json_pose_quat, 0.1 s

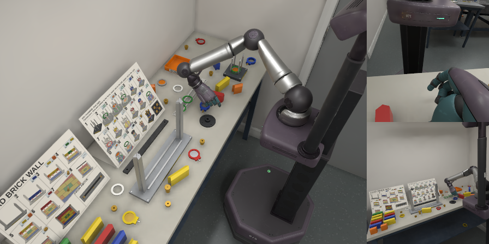R 442 -4 73, -22 -43 -88, -89 45 0, 42, tips 15 7 124, 15 86 125, 6 43 74, -10 41 66, -22 39 60. Base. Camera 1 1083 1258, 32 -56 -76, -86 -50 0
{"arm": {"position": [0.442, -0.004, 0.073], "rotation": [0.211, 0.508, -0.825, 0.130], "gripper": 0.042, "thumb": [0.015, 0.007, 0.124], "index": [0.015, 0.086, 0.125], "middle": [0.006, 0.043, 0.074], "ring": [-0.010, 0.041, 0.066], "little": [-0.022, 0.039, 0.060]}, "base": [0.000, 0.000, 0.000]}

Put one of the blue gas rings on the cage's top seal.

{"arm": {"position": [0.465, -0.002, 0.072], "rotation": [0.250, 0.570, -0.760, 0.189], "thumb": [0.015, 0.007, 0.125], "middle": [0.007, 0.043, 0.074], "little": [-0.021, 0.039, 0.060]}}
